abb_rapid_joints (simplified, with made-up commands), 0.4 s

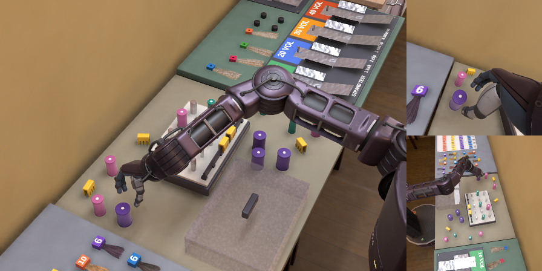R joints 102 26 -112 79 64 -66 107, 655 -117 87, 17 20 -97, 77 -64 0, 43, tips 12 11 104, 20 67 105, 5 67 105, -9 34 56, -18 33 50. Torso joints 549. Base. Camera 361 628 1049, 11 -70 -70, -99 -15 -1
MoveAbsJ [102.4,26.3,-112.4,79.2,63.7,-66.0,107.3], v10, fine, tool0;
g_MoveTo 43.4;
Set_thumb [12.3,11.2,104.4];
Set_index [20.0,67.1,105.3];
Set_middle [4.8,67.1,105.4];
Set_ring [-8.6,33.9,55.6];
Set_little [-18.1,32.5,50.3];
Set_torso [549.4];
Set_base [0.0,0.0,0.0];

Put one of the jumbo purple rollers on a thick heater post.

MoveAbsJ [102.5,26.8,-112.4,79.8,63.6,-65.9,107.5], v80, fine, tool0;
g_MoveTo 43.3;
Set_index [20.0,67.2,105.3];
Set_middle [4.7,67.2,105.4];
Set_ring [-8.6,33.6,54.8];
Set_little [-18.0,32.5,50.5];
Set_base [20.9,50.2,-2.2];
